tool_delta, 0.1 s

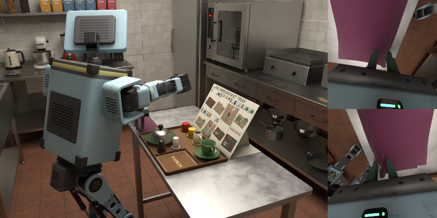R -165 722 1568, -1 100 0, 94 1 34, 24. L -229 723 1745, 0 100 0, -94 0 -34, 24. Base. Camera 742, -1 36 93, 100 3 0

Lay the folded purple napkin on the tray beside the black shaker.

R501495498500500500500 L501506498500500500500
